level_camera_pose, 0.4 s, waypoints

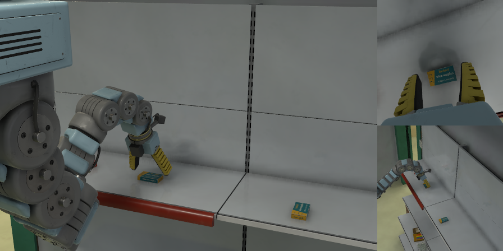R -110 535 1282, 17 92 36, 91 0 -41, 84. Base. Camera 564, 0 30 95, 100 0 0
R472634570517592536591500459084 B500500500

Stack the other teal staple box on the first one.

R473638570516592536591500460083
